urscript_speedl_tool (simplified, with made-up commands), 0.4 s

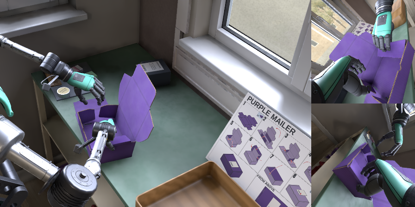R -122 1059 1087, 32 92 24, -48 -6 87, 34, tips 16 23 125, 20 71 125, 4 74 126, -12 68 121, -27 69 109. L -196 998 1252, 33 94 10, -92 29 27, 47, tips 15 -11 125, 21 -72 125, 4 -72 125, -12 -73 122, -27 -75 109. Base. Camera 1141, 3 62 78, 100 -5 0

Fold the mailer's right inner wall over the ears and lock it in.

right: speedl(in_tool([0.000, 0.000, 0.000, 0.00, 0.00, 0.00]), a=5)
right: rq_move(175)
right: set_thumb([0.000, 0.000, 0.000])
right: set_index([0.000, 0.000, 0.000])
right: set_middle([0.000, 0.000, 0.000])
right: set_ring([0.000, 0.000, 0.000])
right: set_little([0.000, 0.000, 0.000])
left: speedl(in_tool([-0.048, 0.003, 0.011, -0.08, 0.11, 0.67]), a=5)
left: rq_move(158)
left: set_thumb([0.001, -0.012, -0.001])
left: set_index([0.001, 0.001, 0.000])
left: set_middle([0.000, 0.002, 0.001])
left: set_ring([0.000, 0.000, 0.000])
left: set_little([0.000, 0.000, 0.000])
set_base([0.000, 0.000, 0.000])
